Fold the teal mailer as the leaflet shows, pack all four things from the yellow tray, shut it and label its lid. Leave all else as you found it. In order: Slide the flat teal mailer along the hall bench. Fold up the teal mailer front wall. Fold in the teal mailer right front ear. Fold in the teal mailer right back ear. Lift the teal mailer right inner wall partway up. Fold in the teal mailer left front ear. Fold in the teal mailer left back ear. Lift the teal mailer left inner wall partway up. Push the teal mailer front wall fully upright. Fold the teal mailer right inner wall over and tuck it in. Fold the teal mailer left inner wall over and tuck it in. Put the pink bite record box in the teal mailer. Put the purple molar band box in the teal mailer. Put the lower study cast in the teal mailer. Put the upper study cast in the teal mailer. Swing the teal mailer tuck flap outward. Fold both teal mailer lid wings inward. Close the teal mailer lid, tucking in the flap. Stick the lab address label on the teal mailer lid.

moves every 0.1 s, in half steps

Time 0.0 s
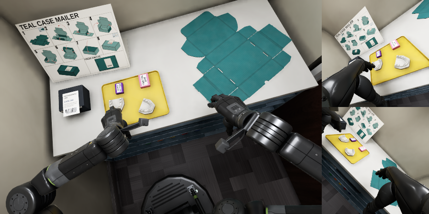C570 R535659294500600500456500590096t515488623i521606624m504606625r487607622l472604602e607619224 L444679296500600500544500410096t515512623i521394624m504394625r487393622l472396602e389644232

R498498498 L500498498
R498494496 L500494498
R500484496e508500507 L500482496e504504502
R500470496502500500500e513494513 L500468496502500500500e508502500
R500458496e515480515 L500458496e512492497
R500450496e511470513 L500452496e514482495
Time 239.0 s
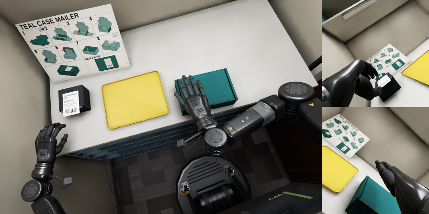C570 R510679315484586548474450582030t555604575i526643597m505653602r482645597l460624585e596655307 L385676288502568574498574432032t515477625i521430626m504430625r487429622l472427609e435656183

hold
hold
Rl500501499
hold
Rl500502498
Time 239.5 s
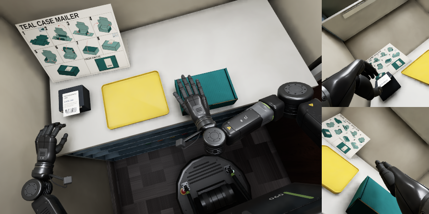C570 R508680316485587547473450582030t555604575i526643597m505653602r482645597l460623586e595655306 L383677289502568573499573432032t515477625i521430626m504430625r487429622l472427609e435656184

Rl500502498
hold
L502498500
L500514508508492502500
Rl500499501 L501534518518482503500
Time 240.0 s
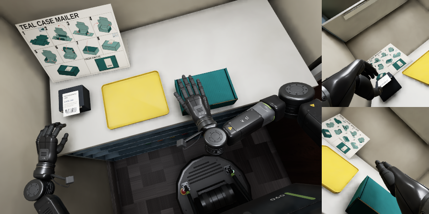C570 R509680316485587548473450582030t555604575i526643597m505653602r482645597l460624584e595655306 L384679290499565576500576435032t515477625i521430626m504430625r487429622l472427609e436658185

L504550526526476502500
Rl500499501 L502552532528474502500
L499548544526476502500
L495542556520480503500
L494524560512488501500
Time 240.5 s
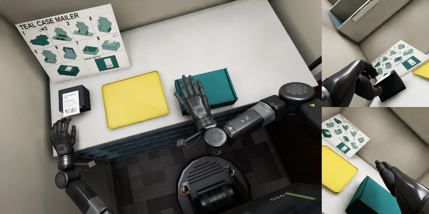C570 R509680316485587548473450582030t555604575i526643597m505653602r482645597l460623585e595655306 L382690301482548586510588453032t515477625i521430626m504430625r487429622l472427609e449674200

L493510555
L491500545
L493498543
L496498530
hold
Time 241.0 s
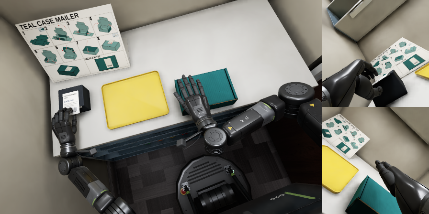C570 R509680316485587548473450582030t555604575i526643597m505653602r482645597l460623585e595655306 L380691312482547586510588454032t515477625i521430626m504430625r487429622l472427609e448672214

hold
Lt500498500i500502500m500502500r500502500l500501500
Lt500494500i500506500m500505500r500506500l500505500
Lm500506500
Lt500495500i500506500m500506500r500506500l500505500
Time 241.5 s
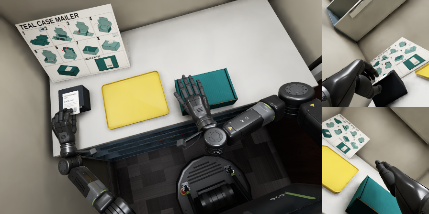C570 R509680316485587548473450582030t555604575i526643597m505653602r482645597l460623585e595655306 L380691312482547586510588454022t515472625i521435626m504435626r487435622l472431609e448671215

Lt500495500i500506500m500506500r500506500l500506500
Lt500496500i500506500m500506500r500506500l500506500
Lt500495500i500506500m500506500r500506499l500506500
Lt500495500i500506500m500506500r500506499l500506500
Lt500495500i500507500m500506500r500506500l500506500
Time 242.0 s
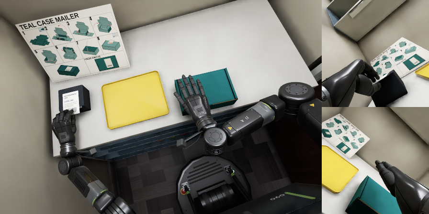C570 R509680316485587548473450582030t555604575i526643597m505653602r482645597l460623585e595655306 L380691312482547586510588454006t515465625i521444626m504444626r487444621l472441610e448671215

Lt500495500i500507500m500506500r500505500l500506500
Lt500495499r500504500l500505500
Lt500497499m500502499r500505500l500506500
Lt501490497i499505498m501503498r500505500l500506500
Lt502484494i499508497m501504497r500504500
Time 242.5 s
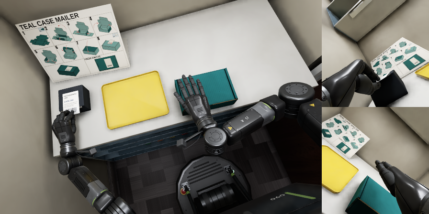C570 R509680316485587548473450582030t555604575i526643597m505653602r482645597l460623585e595655306 L380691312482547586510588454000t515463625i521449626m504448625r487450622l472450610e448671215

Lt502481492i499509496m500504497r501503499
Lt502480493m500505498r501504498
L502496500t502481493i499509496
L502486498e495500486
L502474496e495500478
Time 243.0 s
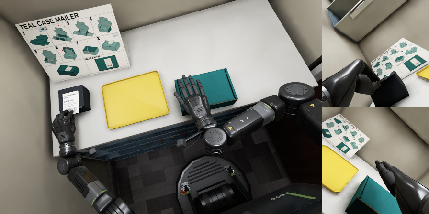C570 R509680316485587548473450582030t555604575i526643597m505653602r482645597l460623585e595655306 L380689312482547586510588454000t515461624i520451625m504450625r487451622l472451610e448671214

L504466496e494500474
L504456494e494498474
L506452494e492498474
L504446496e491494477
L504446496e488492475
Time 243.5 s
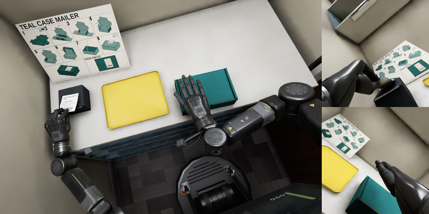C570 R509680316485587548473450582030t555604575i526643597m505653602r482645597l460623585e595655306 L380679311481547586510588454000t515461624i520451625m504449625r488454620l472451610e446671207

L504444492e486490473
L505448484e486490463
L508446471e485486449
L513456453496500500500e486484431
L517468447494500500500e489484427
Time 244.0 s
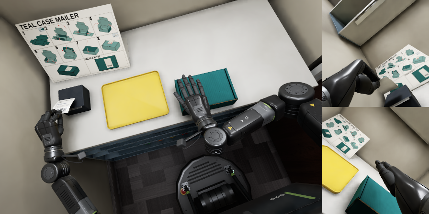C570 R509680316485587548473450582030t555604575i526643597m505653602r482645597l460623585e595655306 L381667304481549585510587452000t515461624i520451625m504449625r488454620l472451610e442668196

L512482463i500506497e495490452
Le499498484
L502496500
hold
hold
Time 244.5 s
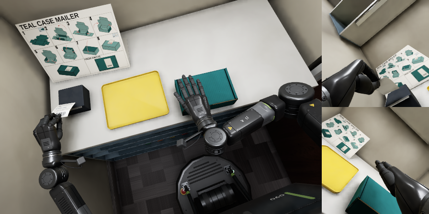C570 R509680316485587548473450582030t555604575i526643597m505653602r482645597l460623585e595655306 L382666301481550585510587451000t515461624i520451625m504449625r488454620l472451610e442667190

Re501518486
Re508546467
R502498498e509564451
Re507568443
Re504566438
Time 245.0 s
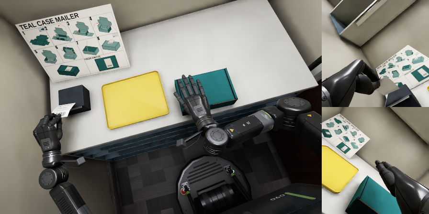C570 R509679316485587547473450583030t555604575i526643597m505653602r482645597l460623585e597666298 L382666301481550585510587451000t515461624i520451625m504449625r488454620l472451610e442667190

Re502564434
Re498560430
Re495556426
Re491550422
Re493532444
